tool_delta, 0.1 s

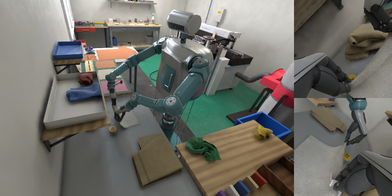R -219 752 909, 0 100 0, 18 0 -98, 0, tips 16 35 126, 21 50 125, 7 48 125. L -148 753 736, -10 99 -2, 96 10 25, 0, tips 13 -37 125, 22 -48 125, 2 -49 125. Base. Camera 860, 4 59 80, 100 -7 0

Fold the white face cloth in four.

R511495502499500497500t503537482i498477488m498489494 L504515500500500496500t506464483i496523488m503510494 B500500500
